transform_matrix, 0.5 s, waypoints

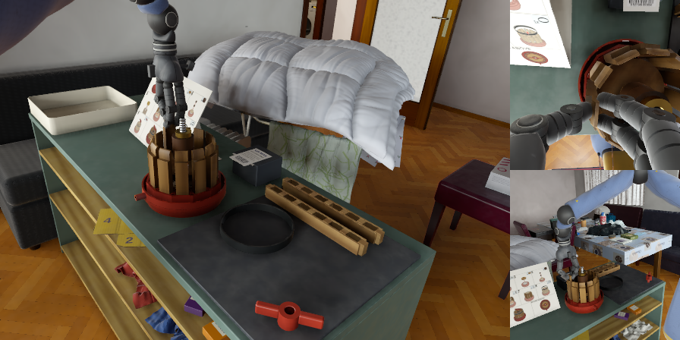R 687 291 211, 0 -4 -100, -3 -100 4, 2, tips 0 -13 175, 15 11 177, -15 11 178. Base. Camera 229 -636 600, 57 68 -47, 78 -62 6
matrix: 1.000 -0.029 -0.004 0.687 -0.029 -0.999 -0.041 0.291 -0.003 0.042 -0.999 0.211; gripper: 0.002; thumb: 0.000 -0.013 0.175; index: 0.015 0.011 0.177; middle: -0.015 0.011 0.178
base: 0.000 0.000 0.000

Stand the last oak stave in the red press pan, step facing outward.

matrix: 0.999 -0.046 -0.002 0.687 -0.046 -0.998 -0.041 0.292 0.000 0.042 -0.999 0.199; gripper: 0.000; thumb: 0.000 0.001 0.169; index: 0.015 -0.001 0.172; middle: -0.015 -0.001 0.173
